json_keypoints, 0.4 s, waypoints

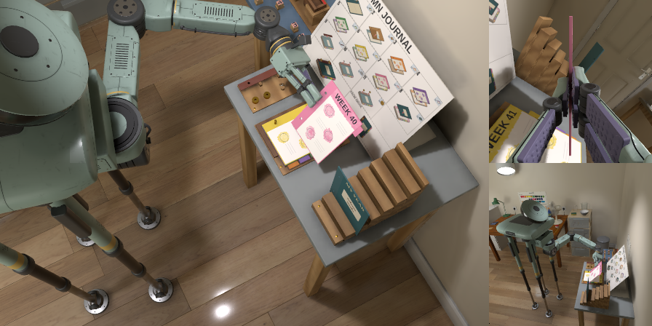R 705 60 946, 29 -96 -6, -78 -27 57, 2. Base. Camera 425 -567 2198, 5 37 -93, 98 -22 -3
{"arm": {"points": [670.7, 175.0, 953.5, 713.8, 63.3, 939.7, 696.7, 57.3, 952.3]}, "base": [0.0, 0.0, 0.000]}

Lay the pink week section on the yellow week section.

{"arm": {"points": [652.6, 210.4, 911.9, 689.1, 98.8, 885.4, 683.0, 94.2, 903.9]}, "base": [0.1, 0.1, 0.000]}
